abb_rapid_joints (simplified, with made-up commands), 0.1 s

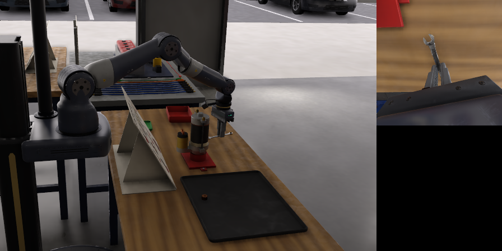R joints -14 77 40 0 63 -1, 674 153 46, 0 0 -100, -26 97 0, 10. Torso joints 587. Base. Camera 40 -1538 783, 26 90 -36, 97 -26 4
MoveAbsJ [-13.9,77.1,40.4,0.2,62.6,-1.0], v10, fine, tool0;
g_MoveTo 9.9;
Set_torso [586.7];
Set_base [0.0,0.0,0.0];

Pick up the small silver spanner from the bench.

MoveAbsJ [-13.8,69.3,48.2,0.1,62.7,-18.7], v400, fine, tool0;
g_MoveTo 0.4;
